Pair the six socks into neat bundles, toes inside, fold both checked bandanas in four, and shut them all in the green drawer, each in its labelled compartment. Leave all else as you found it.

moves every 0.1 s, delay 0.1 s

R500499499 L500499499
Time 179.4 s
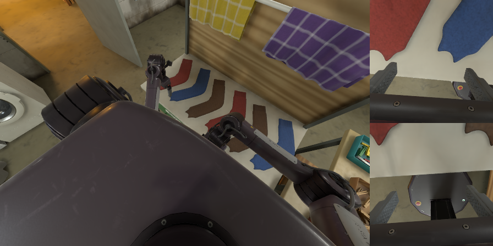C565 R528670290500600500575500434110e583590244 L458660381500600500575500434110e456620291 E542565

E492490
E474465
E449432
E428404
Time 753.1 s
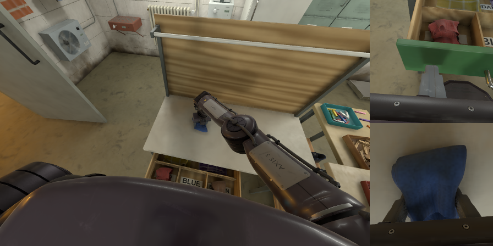C556 R519680368499599511599500512065e535578294 L443690252514562577598500481000e388597224 E512556

hold
R500500498500500500497
hold
R501499498500500501497
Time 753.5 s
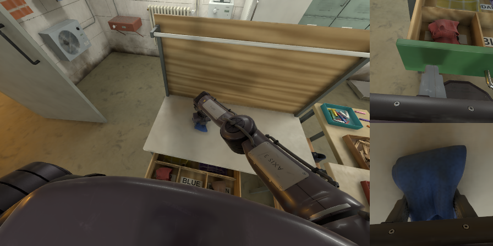C556 R519680369499599511599499512059e534578294 L443690252514562577598500481000e388597224 E512556

hold
R501499498500500500497
hold
R500499498500500500497
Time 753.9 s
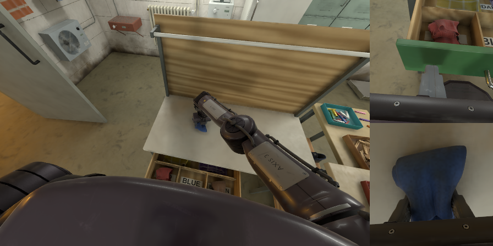C556 R519680368499599511599500512054e534578294 L443690252514562577598500481000e388597224 E512556

hold
R501499498501500501497
R501500498
R501500498500500500497
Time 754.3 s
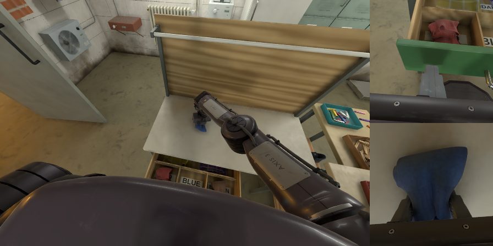C556 R519680369498599512599500512048e535578294 L443690252514562577598500481000e388597224 E512556

hold
R501499498500500500497
hold
R501500498500500500497
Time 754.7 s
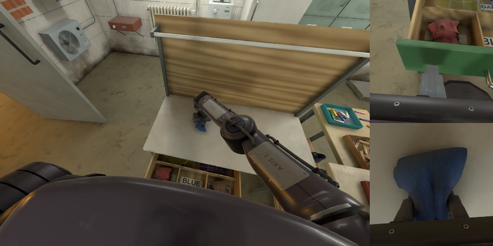C556 R519680369499599511599500512043e534578294 L443690252514562577598500481000e388597224 E512556

hold
R500499497500500501497
hold
R501500498500500500497
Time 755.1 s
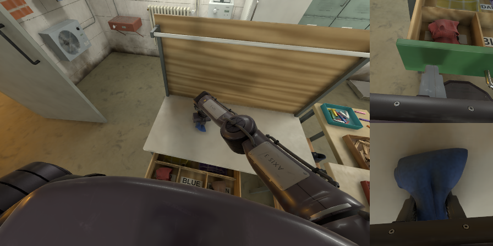C556 R519680369498599511599500512038e534578294 L443690252514562577598500481000e388597224 E512556

hold
R500499498500500500497
hold
R501500498500500500497
